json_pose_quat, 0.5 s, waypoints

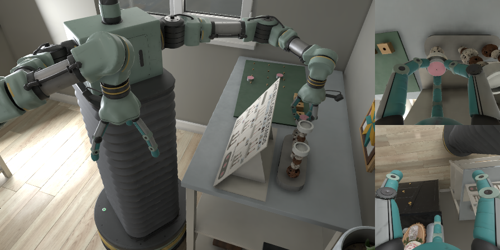R 424 -158 371, 0 0 -100, 0 100 0, 142, tips 0 -82 147, 71 41 147, -71 41 147. L 482 539 168, 0 0 -100, 90 -43 0, 33, tips 0 24 146, 23 -13 146, -20 -12 147. Base. Camera 932 -322 857, -63 43 -65, 57 82 0
{"right": {"position": [0.424, -0.158, 0.371], "rotation": [0.001, 0.000, -1.000, 0.000], "gripper": 0.142, "thumb": [0.000, -0.082, 0.147], "index": [0.071, 0.041, 0.147], "middle": [-0.071, 0.041, 0.147]}, "left": {"position": [0.482, 0.539, 0.168], "rotation": [0.000, -0.847, -0.532, 0.001], "gripper": 0.033, "thumb": [0.000, 0.024, 0.146], "index": [0.023, -0.013, 0.146], "middle": [-0.020, -0.012, 0.147]}, "base": [0.000, 0.000, 0.000]}

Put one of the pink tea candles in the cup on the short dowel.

{"left": {"position": [0.482, 0.539, 0.169], "rotation": [0.000, -0.847, -0.532, 0.000], "gripper": 0.039, "thumb": [0.000, 0.028, 0.146], "index": [0.026, -0.015, 0.147], "middle": [-0.023, -0.014, 0.147]}}
